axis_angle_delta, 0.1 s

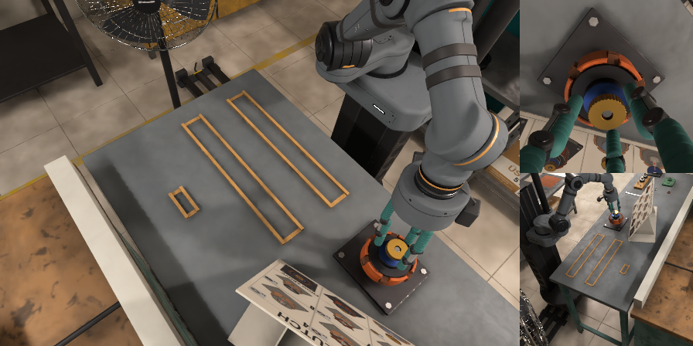R 419 376 109, 7 15 -99, -99 11 -5, 55. Base. Camera 787 378 752, -34 -39 -85, -78 62 3

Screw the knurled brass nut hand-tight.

position: 0.0 0.1 0.0; rotation: -0.87 0.49 0.01 0.5
